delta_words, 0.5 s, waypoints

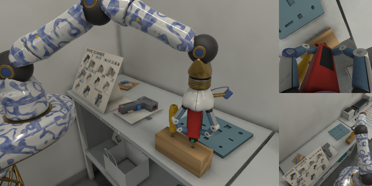R 154 363 497, 0 100 1, -37 1 -93, 43, tips 0 -32 135, 22 13 131, -28 16 133. Base. Camera 1303, -2 42 91, 100 5 0

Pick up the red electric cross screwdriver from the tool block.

R up 18 cw 1 close 15t500522488i475485479m529483478 B500500500
